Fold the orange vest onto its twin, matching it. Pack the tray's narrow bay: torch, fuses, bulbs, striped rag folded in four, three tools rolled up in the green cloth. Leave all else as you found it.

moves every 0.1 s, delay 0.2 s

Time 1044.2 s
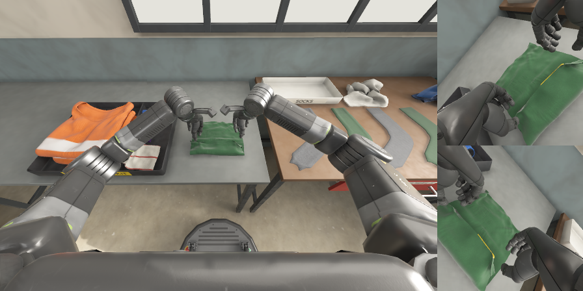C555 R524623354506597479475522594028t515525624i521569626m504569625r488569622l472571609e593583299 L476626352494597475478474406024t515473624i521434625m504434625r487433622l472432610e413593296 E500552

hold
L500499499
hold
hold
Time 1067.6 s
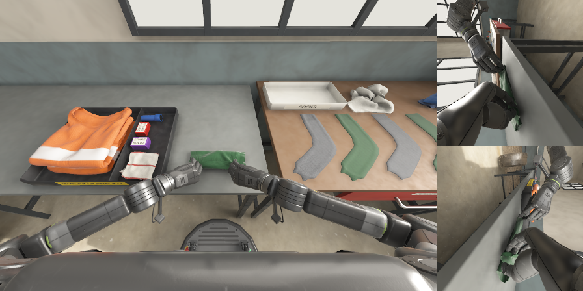C554 R525638316500565576400500500024t515527625i521566625m504567625r487566622l473569609e621604254 L476638317500564577400506494000t516455622i522442626m503449623r487451622l472449609e384608243 E500552

R507495495496500500500
R507495496496500500500
R507494497496500500500
R507493497496500500500
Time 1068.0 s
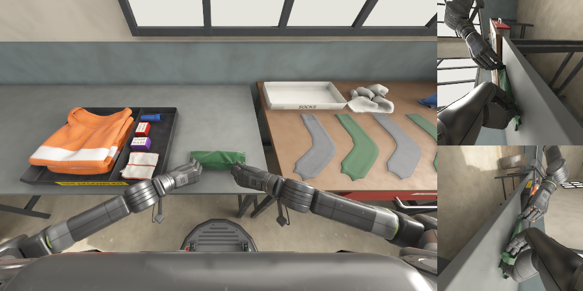C554 R527636313500569572400500500024t515527625i521566625m504567625r487566622l473569609e624599254 L476638317500564577400506494000t516455622i522442626m503449623r487451622l472449609e384608243 E500552

R506492497496500500500
R505492498496500500500
R505492499495500500500
R506491500495500500500
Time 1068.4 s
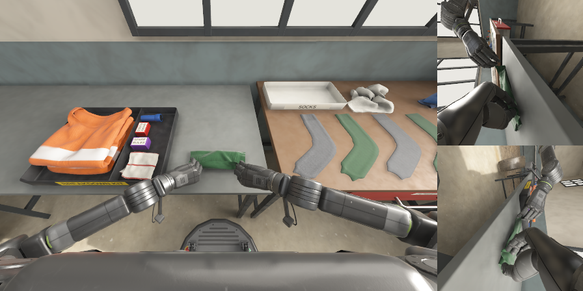C554 R530634311500573568400500500024t515527625i521566625m504567625r487566622l473569609e627594254 L476638317500564577400506494000t516455622i522442626m503449623r487451622l472449609e384608243 E500552

R505492500496500500500
R503495500
R501497500499500500500
hold
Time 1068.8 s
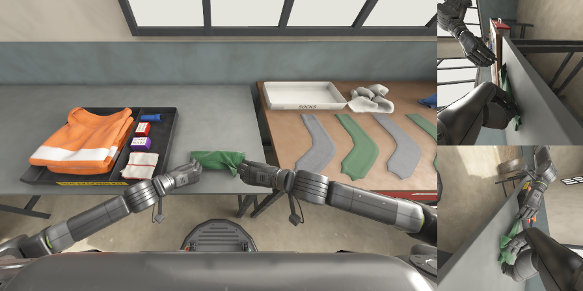C554 R532631311500576565400500500024t515527625i521566625m504567625r487566622l473569609e629591255 L476638317500564577400506494000t516455622i522442626m503449623r487451622l472449609e384608243 E500552

hold
R500500501
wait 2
Lt504467480i497526488m502507496r500499500l500499500
Lt501486492i498513494m501498499r500492500l500494500
Lt499509501i499497498m500488501r500485500l499486501
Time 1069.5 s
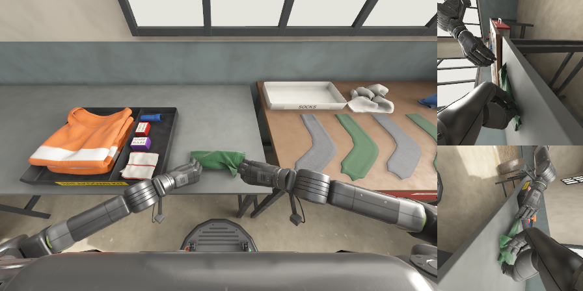C554 R532631311500577564400500500024t515527625i521566625m504567625r487566622l473569609e629590256 L476638317500564577400506494000t516455622i522442626m503449623r487451622l472449609e384608243 E500552

Lt499518502i499492499m500486502r500488500l500484500
Lt499520503i499491500m500487502r500491500l501490499
Lt500512502m500494501r500495500l501495499
Lt500504501i500498500m500499500
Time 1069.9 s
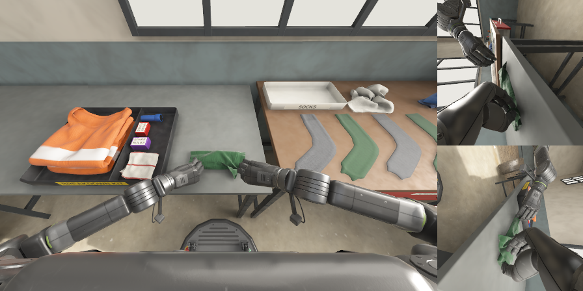C554 R532631311500577564400500500024t515527625i521566625m504567625r487566622l473569609e629590256 L476638317500564577400506494008t515462623i521439625m504439624r487438622l471436610e384608243 E500552

Lt500499500
Lt500499500
hold
hold
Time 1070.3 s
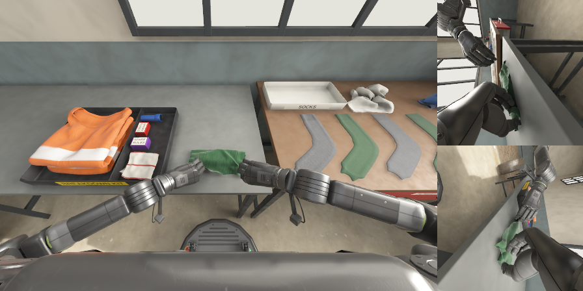C554 R532631311500577564400500500024t515527625i521566625m504567625r487566622l473569609e629590256 L476638317500564577400506494025t515474625i521433625m504433625r487433622l472432609e384608243 E500552

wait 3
R502498501498500500500 L499500500
R504497502497500500500 L499500498
R507495504495500499500 L497499496499500499500
R509494506494500499500 L496498496
R510493507492500500500 L495498496498500500500
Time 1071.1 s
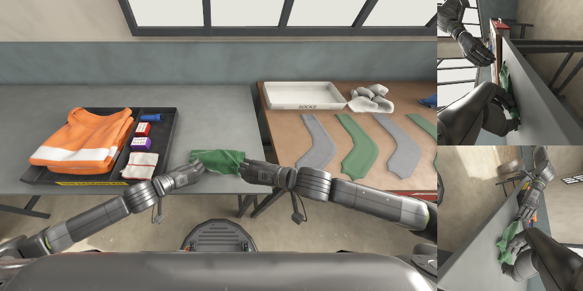C554 R533630311500578562400500500024t515527625i521566625m504567625r487566622l473569609e629589256 L475638317500564577400506494025t515473625i521433625m504433625r487433622l472432609e384607243 E500552

R510493507491500500500 L495498496497500500500
R510494508491500500500 L495497496497500500500
R509495509490500500500 L495496496497500500500
R509495510490500500500 L494494497495499500500
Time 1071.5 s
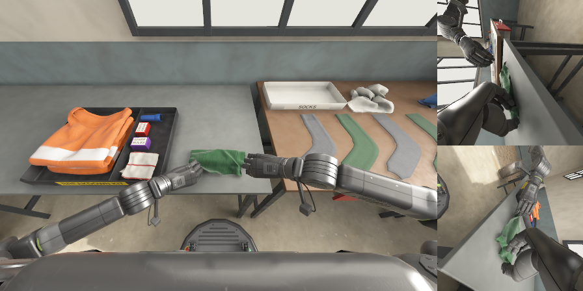C554 R537628314500585552400501500024t515527625i521566625m504567625r487566622l473569609e632582259 L473637314500567575400507494025t515473625i521433625m504433625r487433622l472432609e381604242 E500552

R508495511489500500500 L494492498494499500500
R507496511489500500500 L494490499493500500500
R506496511489500500500 L494489499492500500500
R506497511490500500500 L494488499491500500500
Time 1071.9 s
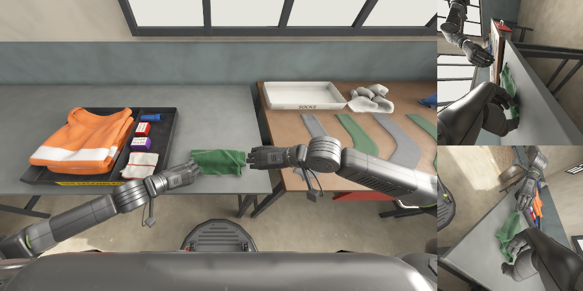C554 R541626317500592539400500499024t515527625i521566625m504567625r487566622l473569609e631579262 L471635313500572569400506493025t515473625i521433625m504433625r487433622l472432609e378600244 E500552

R505497510491500500500 L494488499491500500500
R504498508492500500500 L495490499493500500500
R502498506494500500500 L497492500495500500500
L498495500497500500500
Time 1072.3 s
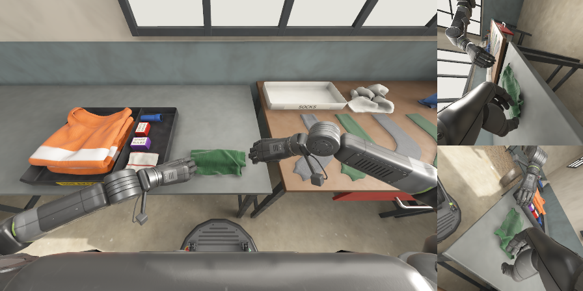C554 R543625320500596527400500499024t515527625i521566625m504567625r487566622l473569609e630579266 L469631312500579561400505492025t515473625i521433625m504433625r487433622l472432609e376594248 E500552

hold
L500499500
R500500500
hold
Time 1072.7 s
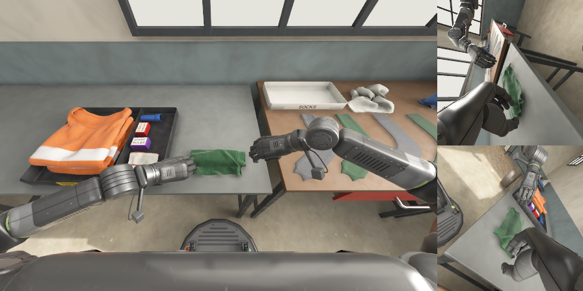C554 R543625321500597524400500499024t515527625i521566625m504567625r487566622l473569609e629580267 L468630312500581559400505492025t515473625i521433625m504433625r487433622l472432609e375593249 E500552

hold
R501499502499501501500 L501498502498499500500t500506500i500495500m500494500r500494500l500494500
R503499503498502502500 L502497504496498500500t500511500i500489500m500489500r500488500l500489500
R504499505498502503500 L503495507493496500500t500515500i500485500m500485500r500487500l500484500
R505499506497502504500 L504494509491493499500m500489500r500489499
R507498507496503505500 L505492512489491498500i500494500
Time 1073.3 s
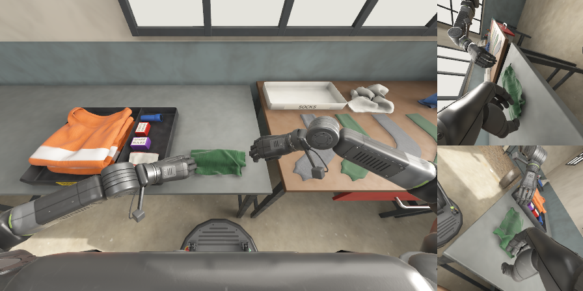C554 R543625321499597523400499501024t515527625i521566625m504567625r487566622l473569609e630579267 L469629312499582557401505491036t515478625i521428625m504428625r487427622l472426609e376594251 E500552

R508498508496504506500 L507491513487489498500r500497500
R508498509496504507500 L508490514486488498500t500501500
R507498509496504507500 L509491513487487497500
R507498509496504507500 L510493513489486497500
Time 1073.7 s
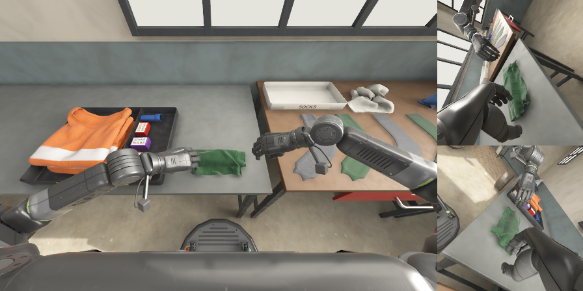C554 R546625324494598519400493505024t515527625i521566625m504567625r487566622l473569609e630579265 L471627316495590544402505479057t515489625i521417625m504417625r487416621l472414609e381598259 E500552

R507499508496503507500e502498497 L511495512491485497500
R506500508497503507500e502498498 L512496511492484496500
R506500508497503507500 L513496510493483496500
R506500507497503506500 L515496510494483496500
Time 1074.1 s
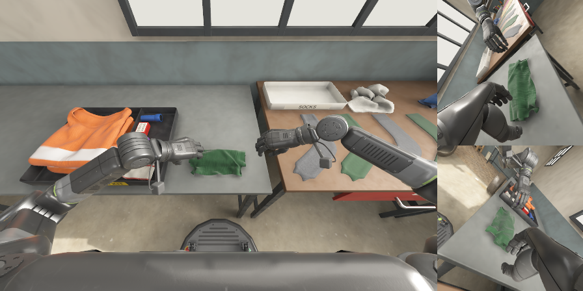C554 R548624327485598514402483510024t515527625i521566625m504567625r487566622l473569609e631579264 L474625321492596527408504460058t515490625i521417625m504417625r487416622l472414609e389603268 E500552

R506499507497503506500 L516497509495483496500
R505500506498502506500 L517498508496483496500
R504500506498502506500 L518498508497483496500
R504500506498502506500 L518498507497483497500
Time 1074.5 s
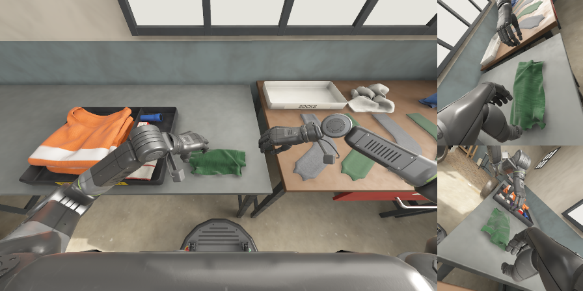C554 R550624330476597510404475515024t515527625i521566625m504567625r487566622l473569609e631579263 L480623324492598516421504439058t515490625i521417625m504417625r487416622l472414609e399609275 E500552

R504500506498502505500 L518498507497482497500
R504501505499502505500 L517498507498482496500
R503501505500503505500 L517498506499482496500
R503501505500503506500 L516499505499482497500
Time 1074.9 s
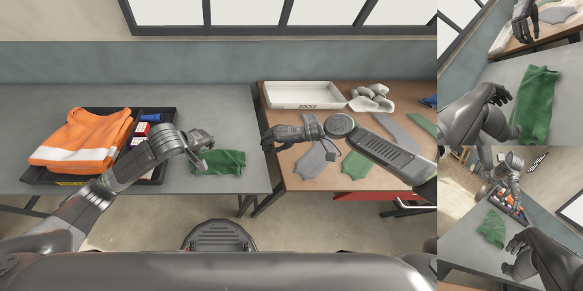C554 R552625332469595508407468519024t515527625i521566625m504567625r487566622l473569609e631580262 L487623327494599510438504422058t515490625i521417625m504417625r487416622l472414609e411614280 E500552

R503501506500503506500 L516499505499482497500
R502500506501503506500 L516500505499482497500
R501501506502503506500 L515501505500482497500
R501502506502503506500 L514503505501482497500
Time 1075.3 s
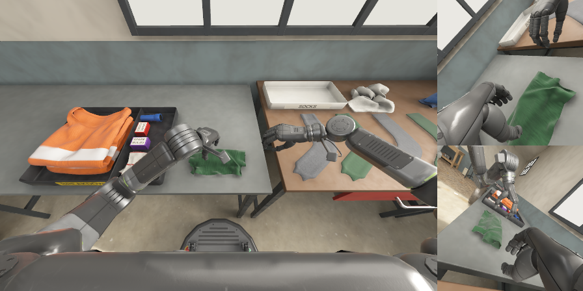C554 R554625335461591509411459523024t515527625i521566625m504567625r487566622l473569609e630583261 L495623330497600506462505407058t515490625i521417625m504417625r487416622l472414609e426618283 E500552

R502502506502503506500 L513505504501483497500
R501502506502503505500 L511505503500484498500e521502501
R501501505502503505500 L510505502500487498500
R500501503 L507504502501490499500
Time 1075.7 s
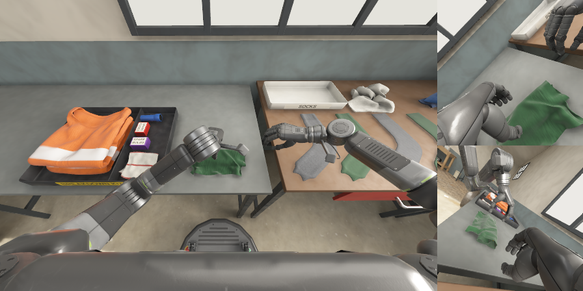C554 R554626338453587514416451525024t515527625i521566625m504567625r487566622l473569609e629585259 L501624332500600506486506401058t515490625i521417625m504417625r487416622l472414609e436620283 E500552

R500501502501501502500 L505503501501493499500
L502501500
R499499500500501501500 L500499499500499500500
L499499499
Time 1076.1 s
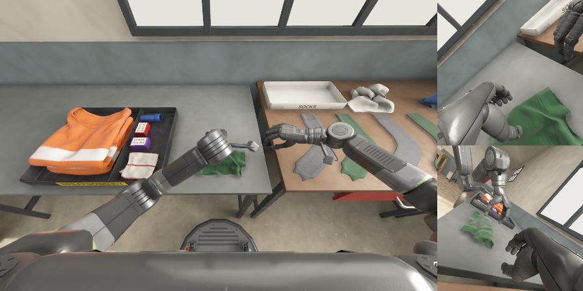C554 R554627339450585516419448526024t515527625i521566625m504567625r487566622l473569609e629587259 L504626333500600507499507400058t515490625i521417625m504417625r487416622l472414609e439621283 E500552

R499499500500500500500
hold
hold
R499499499
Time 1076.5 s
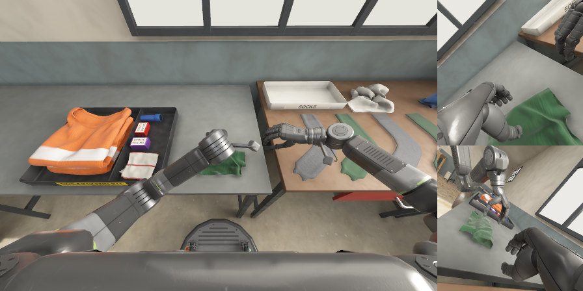C554 R554627340450585516420447527024t515527625i521566625m504567625r487566622l473569609e629587259 L504626333500600507500507400058t515490625i521417625m504417625r487416622l472414609e440621283 E500552

hold
L498499499
hold
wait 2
L499502499
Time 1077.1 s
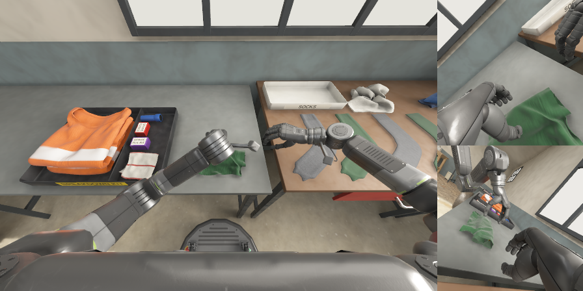C554 R554627340450585516419447527024t515527625i521566625m504567625r487566622l473569609e629587259 L504626333500600507500507400058t515490625i521417625m504417625r487416622l472414609e440621283 E500552

L499504499499500500500
L499507500
L499508500498499500500
L499510500
L500509500
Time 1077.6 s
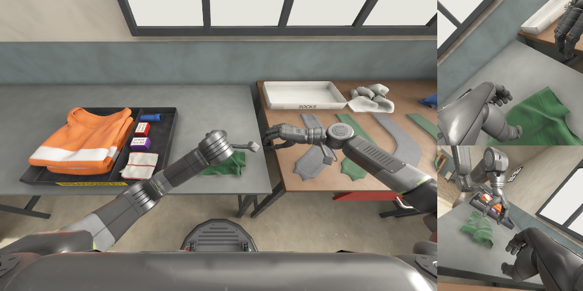C554 R554627340450585516419447527024t515527625i521566625m504567625r487566622l473569609e629587259 L504628332500600506500506400058t515490625i521417625m504417625r487416622l472414609e439621283 E500552

L500508500499500500500
L499506500
hold
hold
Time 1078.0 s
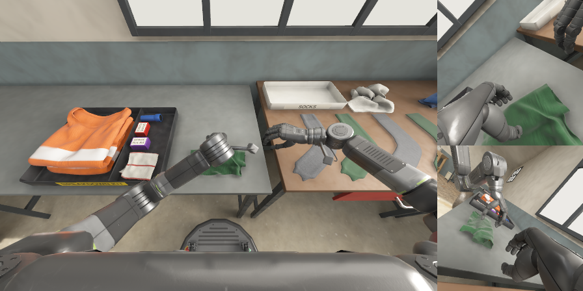C554 R554627340450585516419447527024t515527625i521566625m504567625r487566622l473569609e629587259 L504632333500600504501504400058t515490625i521417625m504417625r487416622l472414609e439622281 E500552

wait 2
L499501500
L499503500
L499504499
L499504499
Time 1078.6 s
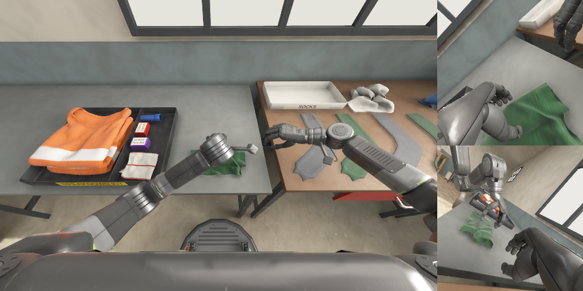C554 R554627340450585516419447527024t515527625i521566625m504567625r487566622l473569609e629587259 L504633333500600504501504400058t515490625i521417625m504417625r487416622l472414609e439623281 E500552

L499504499
L499504500
L499504500500500499500
L499504500
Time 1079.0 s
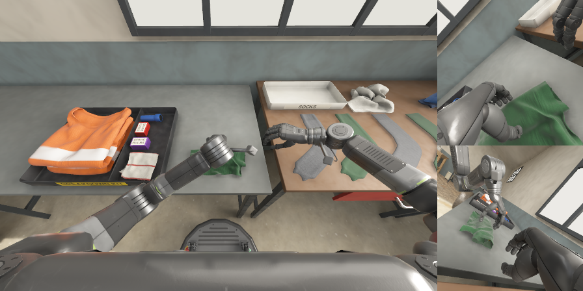C554 R554627340450585516419447527024t515527625i521566625m504567625r487566622l473569609e629587259 L504635333500600504501504400058t515490625i521417625m504417625r487416622l472414609e438623280 E500552

L499504500
L499504499
L499505499
L499499500
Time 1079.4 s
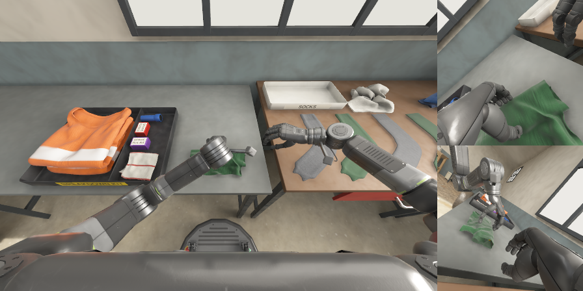C554 R554627340450585516419447527024t515527625i521566625m504567625r487566622l473569609e629587259 L504637333501600504501504400058t515490625i521417625m504416625r487416622l472414609e438624279 E500552

hold
hold
hold
hold
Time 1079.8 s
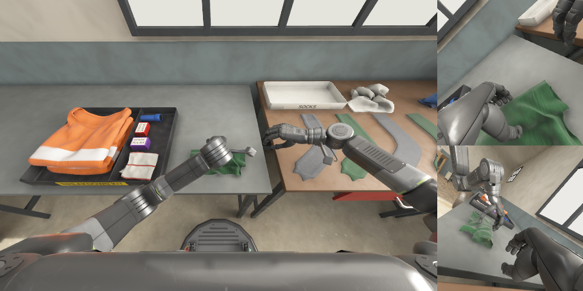C554 R554627340450585516419447527024t515527625i521566625m504567625r487566622l473569609e629587259 L504637333500600504501504400058t515490625i521417625m504416625r487416622l472414609e438624279 E500552

hold
L499499499
L499500499
hold
L499501499
L499501499
L500502500
L500502500
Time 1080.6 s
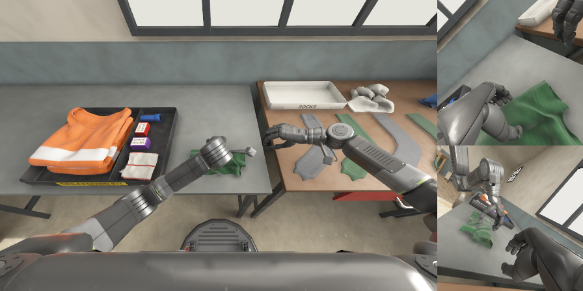C554 R554627340450585516419447527024t515527625i521566625m504567625r487566622l473569609e629587259 L504637333500600504501504400058t515490625i521417625m504417625r487416622l472414609e438624278 E500552

L499502499499501500500
L499499499500500500500
L499498500500500500500
hold
